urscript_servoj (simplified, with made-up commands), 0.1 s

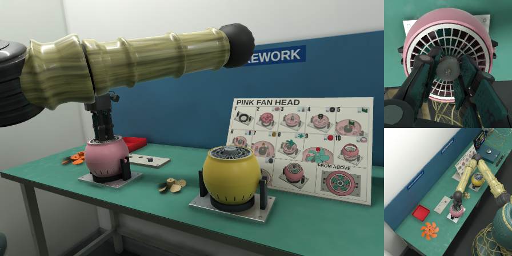R joints 114 75 68 137 95 86 122, 495 -312 173, 0 0 -100, -88 -48 0, 29. Torso joints 626. Base. Camera -431 -467 366, 96 -18 -21, -19 -98 -7
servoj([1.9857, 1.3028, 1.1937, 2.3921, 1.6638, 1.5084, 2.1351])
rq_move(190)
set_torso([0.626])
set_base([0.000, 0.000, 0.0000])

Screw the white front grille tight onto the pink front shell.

servoj([1.9868, 1.3013, 1.1914, 2.3912, 1.6634, 1.5093, 2.1864])
rq_move(218)
set_base([0.000, 0.000, -0.0004])
